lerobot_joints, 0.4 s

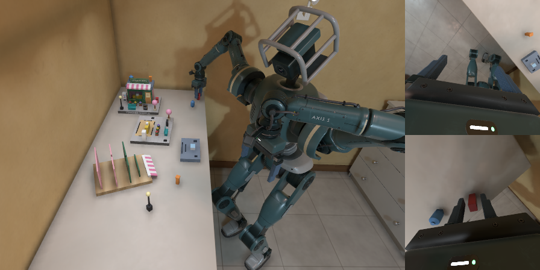R joints 42 124 -110 82 141 -42 -5, -4 -703 811, 0 0 -100, -92 -40 0, 36. L joints -26 135 51 113 132 -87 52, 359 211 1110, 0 0 -100, 0 -100 0, 110. Torso joints 343. Base. Camera 822 569 1624, -46 -65 -60, -85 53 7
{"right_j1.pos": 42.4, "right_j2.pos": 124.0, "right_j3.pos": -109.9, "right_j4.pos": 82.0, "right_j5.pos": 140.7, "right_j6.pos": -42.3, "right_j7.pos": -4.7, "right_grip.pos": 33, "left_j1.pos": -26.1, "left_j2.pos": 134.8, "left_j3.pos": 51.2, "left_j4.pos": 113.4, "left_j5.pos": 132.0, "left_j6.pos": -87.3, "left_j7.pos": 51.9, "left_grip.pos": 100, "t1.pos": 343.2, "forward.pos": 0.0, "left.pos": 0.0, "turn_left.pos": 0.0}

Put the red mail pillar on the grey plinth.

{"right_j1.pos": 42.5, "right_j2.pos": 124.0, "right_j3.pos": -109.9, "right_j4.pos": 81.9, "right_j5.pos": 140.7, "right_j6.pos": -42.4, "right_j7.pos": -4.7, "right_grip.pos": 7, "left_j1.pos": -26.1, "left_j2.pos": 134.8, "left_j3.pos": 51.2, "left_j4.pos": 113.4, "left_j5.pos": 132.0, "left_j6.pos": -87.3, "left_j7.pos": 51.9, "left_grip.pos": 100, "t1.pos": 343.2, "forward.pos": 0.0, "left.pos": 0.1, "turn_left.pos": 0.0}
